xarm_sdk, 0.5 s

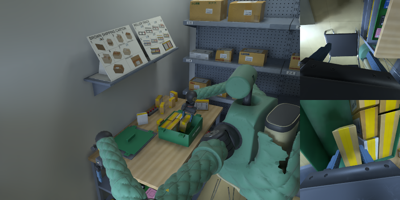R 604 -247 101, 16 4 -99, 96 20 17, 55. L 474 606 223, 0 0 -100, 0 -100 0, 110. Base. Camera -370 1120 1103, 64 -63 -44, -72 -69 -5
right.set_servo_cartesian([604.2, -246.8, 101.4, 170.5, -0.1, 102.0])
right.set_gripper_position(427)
left.set_servo_cartesian([473.7, 605.6, 223.0, 179.9, 0.1, 0.0])
left.set_gripper_position(850)
base.move(0.0, 0.0, 0.0)

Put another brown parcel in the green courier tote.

right.set_servo_cartesian([605.5, -247.9, 99.3, 170.5, 0.0, 102.0])
right.set_gripper_position(543)
left.set_servo_cartesian([473.7, 605.5, 222.9, 180.0, 0.1, 0.0])
